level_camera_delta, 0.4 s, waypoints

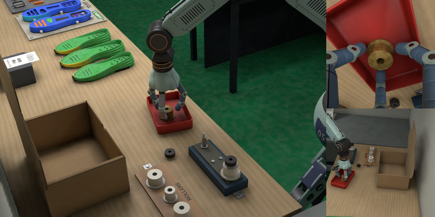R -44 843 1193, 1 100 0, 75 -1 -66, 53, tips 0 -35 147, 30 17 147, -30 17 147. Camera 876, -4 57 82, 100 7 0

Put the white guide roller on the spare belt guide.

R499458491500500500501t500500500i500500500m500500500
